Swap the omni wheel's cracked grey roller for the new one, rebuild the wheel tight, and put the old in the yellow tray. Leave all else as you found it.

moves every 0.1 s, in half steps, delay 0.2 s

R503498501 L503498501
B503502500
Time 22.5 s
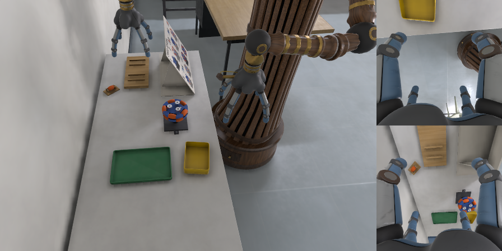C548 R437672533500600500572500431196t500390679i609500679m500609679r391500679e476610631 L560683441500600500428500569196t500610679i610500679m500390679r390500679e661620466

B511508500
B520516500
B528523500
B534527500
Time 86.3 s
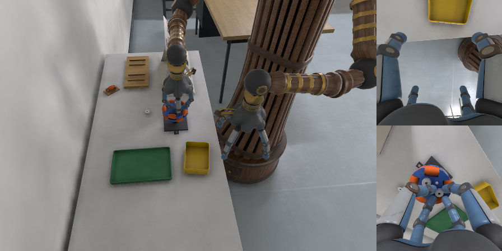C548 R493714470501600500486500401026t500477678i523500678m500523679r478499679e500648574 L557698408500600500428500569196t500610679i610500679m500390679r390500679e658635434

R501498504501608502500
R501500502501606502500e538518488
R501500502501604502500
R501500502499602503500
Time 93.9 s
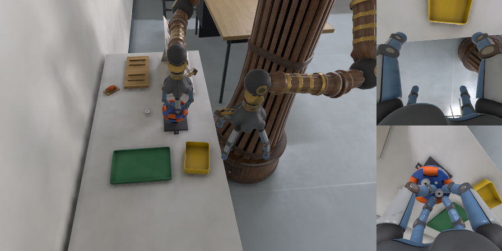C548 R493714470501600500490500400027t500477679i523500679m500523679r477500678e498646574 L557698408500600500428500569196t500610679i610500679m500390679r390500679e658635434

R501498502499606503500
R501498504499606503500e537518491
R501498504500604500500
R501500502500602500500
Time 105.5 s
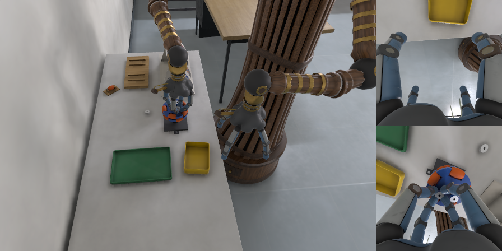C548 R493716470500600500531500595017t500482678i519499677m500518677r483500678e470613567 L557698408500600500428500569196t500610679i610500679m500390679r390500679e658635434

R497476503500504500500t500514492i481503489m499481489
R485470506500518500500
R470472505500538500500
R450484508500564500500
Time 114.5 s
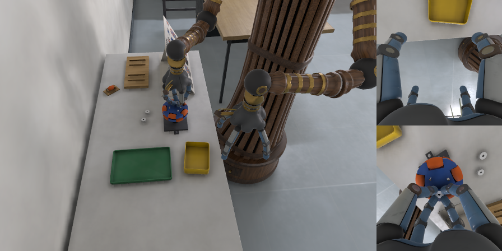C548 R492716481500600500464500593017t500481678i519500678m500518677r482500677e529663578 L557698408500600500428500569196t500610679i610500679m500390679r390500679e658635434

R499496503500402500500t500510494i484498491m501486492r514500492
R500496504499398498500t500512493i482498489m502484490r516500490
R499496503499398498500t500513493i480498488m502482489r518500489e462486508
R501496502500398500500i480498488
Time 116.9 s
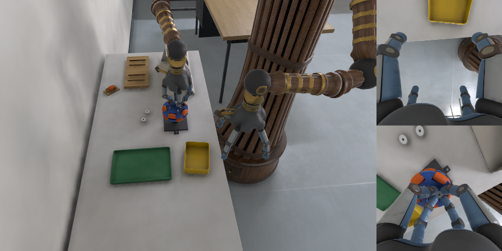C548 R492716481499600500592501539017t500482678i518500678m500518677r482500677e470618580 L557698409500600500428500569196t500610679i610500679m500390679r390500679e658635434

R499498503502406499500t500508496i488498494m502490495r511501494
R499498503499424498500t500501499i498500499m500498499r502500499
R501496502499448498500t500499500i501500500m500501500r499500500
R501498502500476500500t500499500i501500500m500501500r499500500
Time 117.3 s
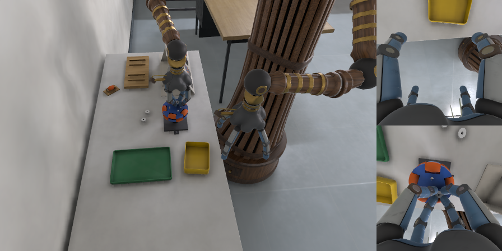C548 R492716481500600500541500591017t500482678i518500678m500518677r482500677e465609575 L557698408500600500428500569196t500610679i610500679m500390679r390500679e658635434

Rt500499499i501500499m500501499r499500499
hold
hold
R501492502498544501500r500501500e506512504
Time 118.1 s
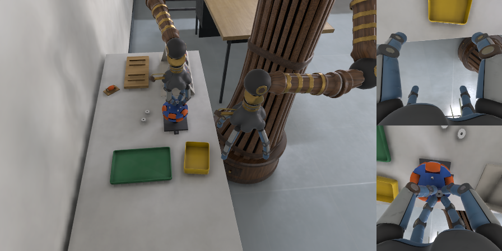C548 R491714481500600500570500571021t500479677i520501677m499520677r479500677e467613578 L557698409500600500428500569196t500610679i610500679m500390679r390500679e658635434

R503500501500602500500t500498501m501502502r498500501
R501498502500602500500i502500501m500502501e532548512
R501498504500602500500
R501500504501602502500
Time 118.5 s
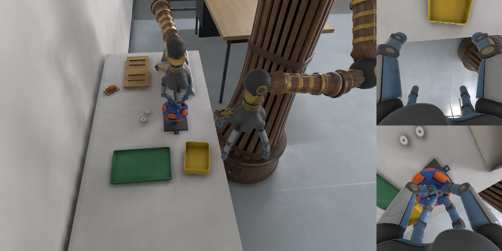C548 R491714481501600500600499499025t500477678i522500678m500522679r478500678e474625583 L557698409500600500428500569196t500610679i610500679m500390679r390500679e658635434

R503500501501604502500
R503500501500608500500e546550502
R501500502500608500500
R501500502501606502500
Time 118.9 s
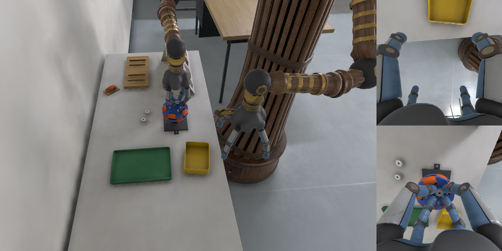C548 R492714481501600500567499426026t500477678i523500679m500523679r477500678e484637585 L557698409500600500428500569196t500610679i610500679m500390679r390500679e658635434

R503500501501606502500
R503498501501608502500e555542493
R501498502501608502500
R501500502501606502500
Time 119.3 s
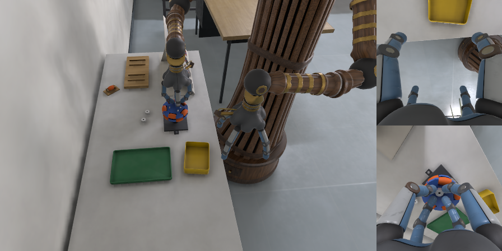C548 R492714481501600500490500400026t500477678i523500679m500523679r477500679e497648586 L557698409500600500428500569196t500610679i610500679m500390679r390500679e658635434

R503500501500606500500e555532488
R503500501498608501500
R499500503501608502500e548524485
R501500504501606502500
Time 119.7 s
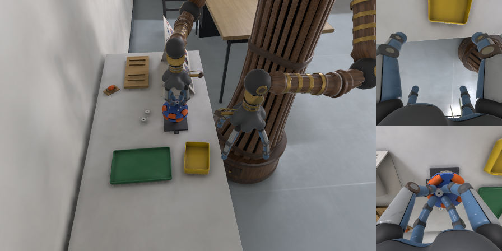C548 R491714481501600500426500432026t500477678i523500679m500523679r477500679e507654584 L557698408500600500428500569196t500610679i610500679m500390679r390500679e658635434

R501498502501602502500e537514484
R503498501501602502500
R501498502499602503500
R501502502498602501500e527510488
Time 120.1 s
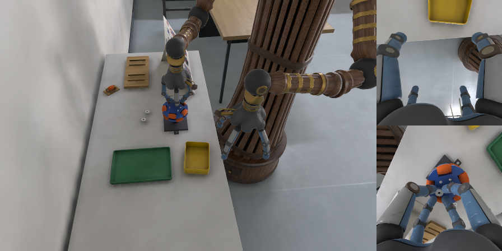C548 R491714481500600500402500518026t500477678i523500679m500523679r477500679e520660580 L557698408500600500428500569196t500610679i610500679m500390679r390500679e658635434

R501504502500602500500
R501506504501596502500t500503500i496500500m500496500r503500500
R501506504501576502500t500504500i495500500m500495500r504500500
R501504502498552501500t500504500i495500500m500495500r504500500
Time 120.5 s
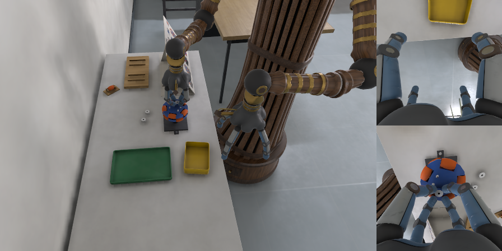C548 R491715481500600500443500582025t500478679i522500679m500523679r477500679e527662578 L557698408500600500428500569196t500610679i610500679m500390679r390500679e658635434

R499502503498526501500t500501500i497500499m500497499r502500499
Rt500506496i490500494m500490494r510499494
Rt500512493i482500489m500482489r518499490
Rt500514492i479501487m500480488r520499488
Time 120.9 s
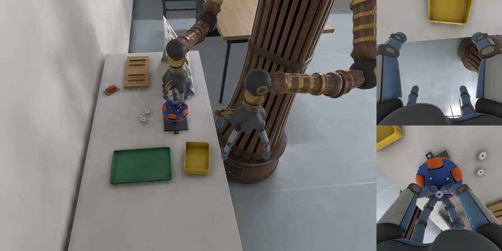C548 R492716481500600500465500594019t500480679i519500679m500519679r481500678e529663577 L557698408500600500428500569196t500610679i610500679m500390679r390500679e658635434

R501498502500488500500e485494499
R501498502500450500500i481500489r519500489
R501498502500414500500
R501498504500400500500e469490507
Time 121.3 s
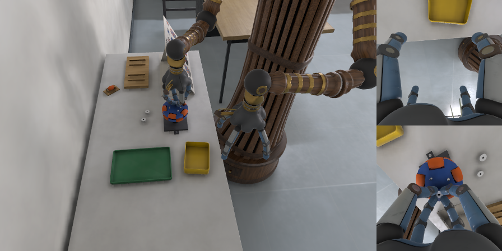C548 R491716481500600500449500586016t500482678i517501678m499518678r482500677e527662578 L557698408500600500428500569196t500610679i610500679m500390679r390500679e658635434

R501498504500398500500
R501498504500398500500
R501500504500398500500e460486508
R499498503500396500500
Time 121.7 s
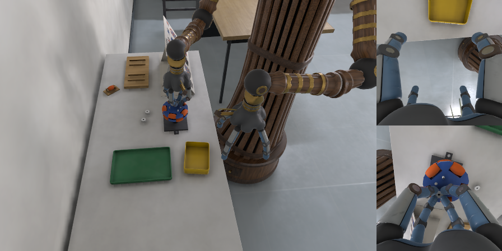C548 R492716481500600500403500524016t500482678i517501678m499518678r482500677e522661580 L557698408500600500428500569196t500610679i610500679m500390679r390500679e658635434

R499498503499394498500e450478508
R499500503499394498500
R499498503500392500500e441470507
R499498503500392500500
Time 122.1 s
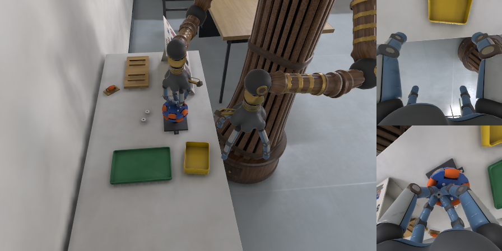C548 R492716481500600499416499446016t500482678i517501678m499518678r482500677e512657583 L557698408500600500428500569196t500610679i610500679m500390679r390500679e658635434

R499500503500394500500e436462505
R499498503500394500500i482498489m502481489r519502489
R499498503502392499500
R499500503501392497500
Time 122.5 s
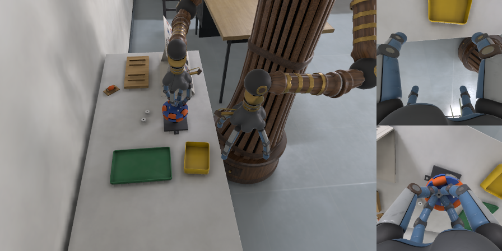C548 R492716481499600500484499401016t500482678i517501678m499518678r482500677e499649586 L557698408500600500428500569196t500610679i610500679m500390679r390500679e658635434

R499500503499392498500e438448493
R499498503500392500500
R498498501500392500500
R498500501499394498500
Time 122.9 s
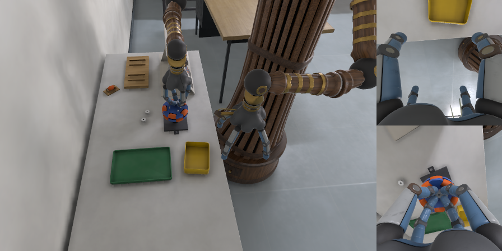C548 R492716481499600500563500422016t500482677i517500678m500518678r482500677e486638585 L557698408500600500428500569196t500610679i610500679m500390679r390500679e658635434

R499500503499394498500e451442482
R499498503500394500500
R500500500500396500500
R500500500500398500500
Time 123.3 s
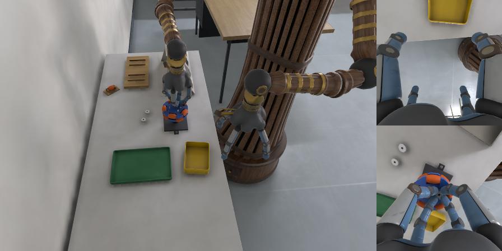C548 R492716481500600500600500494016t500482677i517500678m499518678r482500677e475626583 L557698408500600500428500569196t500610679i610500679m500390679r390500679e658635434

R500498500500398500500
R500500500500398500500
R501500502500398500500
R501500502499408498500t500506497i491499495m501490495r510501495
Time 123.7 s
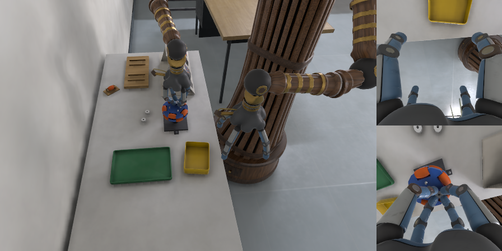C548 R492716481500600500574500567016t500482678i517500678m499518678r482500677e468615578 L557698409500600500428500569196t500610679i610500679m500390679r390500679e658635434

R501500502499428498500t500501500i500501500m500500501r501500500e485464478
R501500502500454500500t500499500i501500500m500501500r499500500
Rt500499500i501500500m500502500r499501500
R500500500500496500500t500499499i501500500r499501499
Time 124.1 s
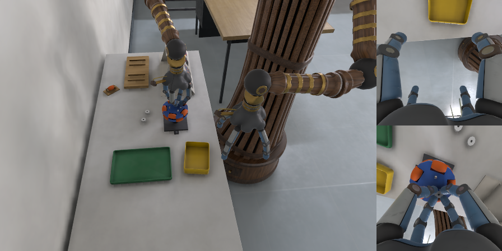C548 R491716481500600500530500595018t500481678i518500678m499519679r480499678e465608575 L557698408500600500428500569196t500610679i610500679m500390679r390500679e658636434

hold
hold
R503490501498544501500
R504484499498586501500
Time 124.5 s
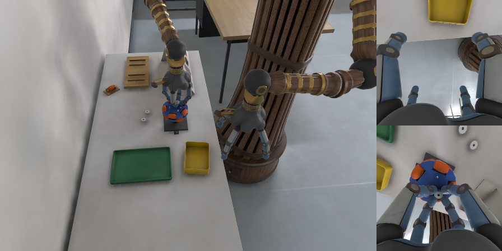C548 R491716481500600500525500597022t500479678i519500678m499520678r478500678e464607575 L557698409500600500428500569196t500610679i610500679m500390679r390500679e658636434

R503488501500600500500r501500500
R503496501500602500500i502500500m500501500
R503500501500602500500t500499501i503500500m501502500r499500501
R501500502500602500500t500498501e530546512
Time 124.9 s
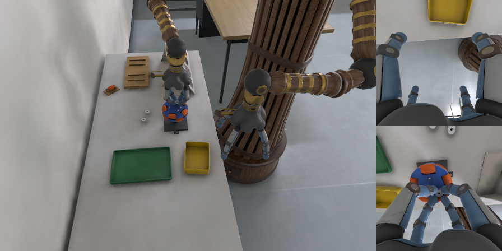C548 R492714481500600500583500555022t500479678i520500678m499520678r479500678e469616580 L557698409500600500428500569196t500610679i610500679m500390679r390500679e658636434

R501500502500602500500i502500501m501502501
R501500502500602500500r499500501
R503500501500602500500
R503498501501604502500
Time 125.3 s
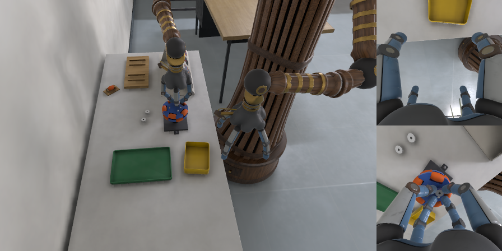C548 R491714481501600500598499479026t500477679i523500679m500523679r478500679e476628584 L557698409500600500428500569196t500610679i610500679m500390679r390500679e658635434

R501500502501606502500e543548501
R501500502501608502500
R501498502500608500500
R503500501500606500500
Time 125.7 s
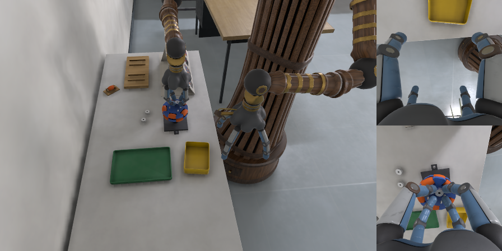C548 R491714481500600500551500414026t500477679i523500679m500523679r477500679e487639586 L557698409500600500428500569196t500610679i610500679m500390679r390500679e658636434

R503500501501606502500e555542493
R503500501501608502500
R501500502501608502500
R501500504500606500500e553532487
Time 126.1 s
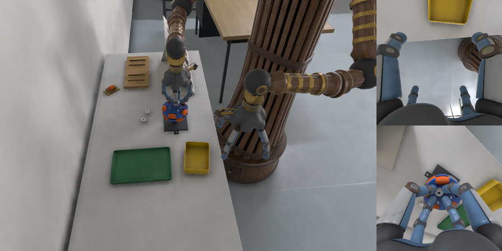C548 R491714481501600500470500405026t500477679i523500679m500523679r477500679e500650585 L557698409500600500428500569196t500610679i610500679m500390679r390500679e658635434

R501498502500606500500
R501498502501608502500e548522485
R503500503501606502500
R501500502499604503500
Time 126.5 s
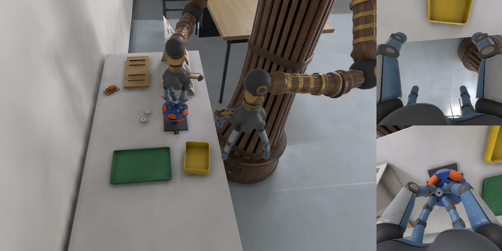C548 R492714481501600500409501459026t500477679i523500679m500523679r477500679e513657582 L557698408500600500428500569196t500610679i610500679m500390679r390500679e658635434

R501500502501602502500e533512486
R501498502500600500500
R501500502500602500500
R501506502501602502500e523508487
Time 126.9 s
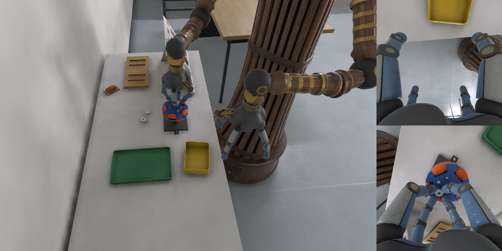C548 R492714481501600500407501537026t500477679i523500679m500523679r477500679e522660580 L557698408500600500428500569196t500610679i610500679m500390679r390500679e658635434

R501508504501596502500t500503500i496500500m500496500r505500500
R501506504498576501500t500504500i495500500m500494500r506500500
R501504502498552501500t500504501i495500500
R501500502501526502500t500502499i496500498m500496498r504500498
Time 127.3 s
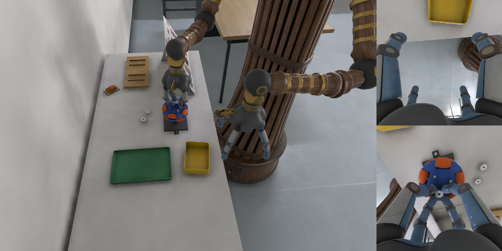C548 R492715481501600500454501589021t500480679i520500679m500520679r480500680e528663578 L557698408500600500428500569196t500610679i610500679m500390679r390500679e658636434

Rt500507495i489500493m500488492r512499492
Rt500509494i484500491m499484490r516499490
Rt500510494i483500490m499483490r517499490
R501496502498488501500i484501491m499484491
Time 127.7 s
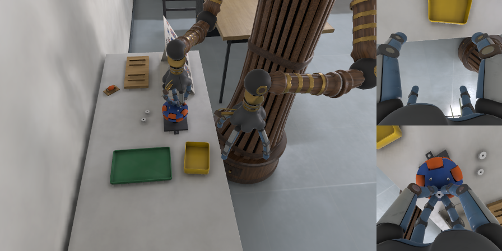C548 R492716481500600500464500593017t500482678i519500678m501519678r482501678e529663577 L557698408500600500428500569196t500610679i610500679m500390679r390500679e658636434

R501496502498450501500t500508496i487501493m499486493r514499492e480492503
R501496502500414500500t500509495i485500491m500484491r516500491
R499496503500400500500t500508496i486499492m501485492
R501496502500398500500t500511494i483499490m501482489r519501489e464488507
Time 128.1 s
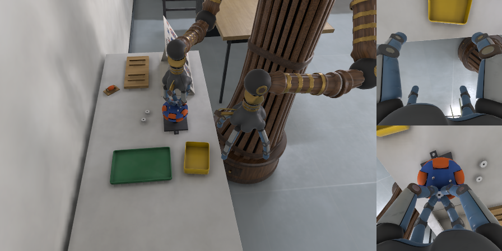C548 R492716481500600500434500575017t500482678i518501678m499518678r482499678e526662579 L557698408500600500428500569196t500610679i610500679m500390679r390500679e658635434

R501496502500398500500t500512493i481499489m501480488r521501488
R501496502499398498500
R501496502499396498500e453482507
R501496502500394500500
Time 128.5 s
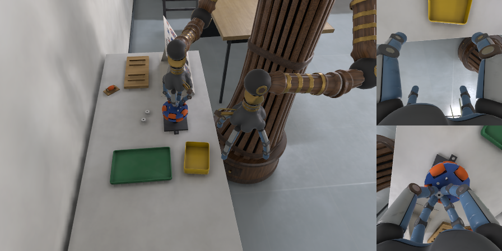C548 R492716481500600500400500505017t500482677i518501678m499518678r482500678e520660581 L557698408500600500428500569196t500610679i610500679m500390679r390500679e658635434

R501496502500392500500e443474508
R501496502500392500500
R499496503500394500500e438466506
R499496503499394498500
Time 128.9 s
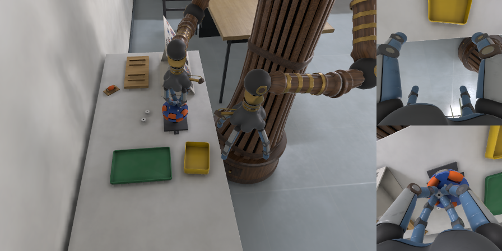C548 R492716481499600500429499429017t500482677i518501678m499518678r482500678e509655584 L557698409500600500428500569196t500610679i610500679m500390679r390500679e658635434

R500496500499392498500e434458501
R500496500500392500500
R501496502500392500500i482499489m502481489r521502487
R501496502499392498500e438446493
